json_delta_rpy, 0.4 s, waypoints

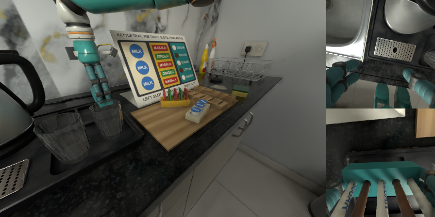R 588 -101 80, 0 0 -100, -100 0 0, 104, tips 0 -60 147, 12 62 147, -12 62 147. L 410 207 219, 1 -1 -100, 19 -98 1, 70, tips 0 44 146, 12 -42 147, -12 -42 147. Base. Head -38 30. Camera 179 -56 214, 68 -53 -50, -62 -79 0

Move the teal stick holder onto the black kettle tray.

{"right": {"position": {"x": 3.7, "y": 2.0, "z": -23.9}, "rotation": {"roll": -0.2, "pitch": 0.0, "yaw": 0.0}, "grip": 0.71, "thumb": {"thumb_x": 0.0, "thumb_y": 24.0, "thumb_z": 1.0}, "index": {"index_x": 0.0, "index_y": -20.9, "index_z": 2.0}, "middle": {"middle_x": 0.0, "middle_y": -20.9, "middle_z": 2.0}}, "left": {"position": {"x": 0.0, "y": 0.2, "z": 0.0}, "grip": 0.56, "thumb": {"thumb_x": 0.0, "thumb_y": 0.3, "thumb_z": 0.0}, "index": {"index_x": 0.0, "index_y": -0.3, "index_z": 0.0}, "middle": {"middle_x": 0.0, "middle_y": -0.3, "middle_z": 0.0}}, "base": {"forward": 0.0, "left": 0.1, "turn_left": 0.0}, "head": {"pan": 0.1, "tilt": 0.0}}
